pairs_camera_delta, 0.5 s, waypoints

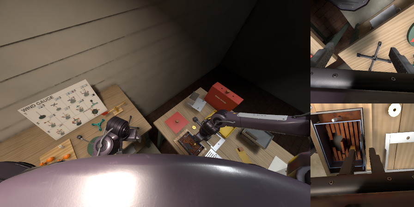R 291 235 738, 0 54 84, 78 -53 35, 26. L -146 202 594, 0 54 84, -100 -1 1, 110. Base. Camera 843, 0 -54 -84

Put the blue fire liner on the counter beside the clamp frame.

R: position x=+0 y=+4 z=+7 rotation rx=+0.1 ry=+0.0 rz=+0.0 | L: position x=+0 y=+0 z=+0 rotation rx=+0.1 ry=+0.0 rz=+0.0 | base forward=+0 left=+0 turn_left=+0.0
